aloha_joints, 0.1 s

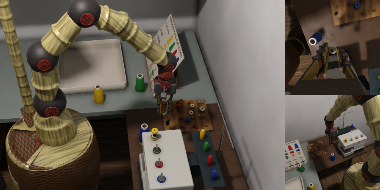R joints 12 2 33 103 1 42 -70, 503 -93 225, 0 1 -100, 84 -54 -1, 21. Torso joints 253. Base. Camera -168 -1185 1521, 33 65 -69, 89 -46 0
[0.204, 0.038, 0.583, 1.793, 0.019, 0.727, -1.224, 0.16, 0.253, 0.000, 0.000, 0.000]

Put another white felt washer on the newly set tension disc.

[0.288, -0.035, 0.554, 1.833, 0.004, 0.792, -1.323, 0.15, 0.253, 0.000, 0.000, 0.000]
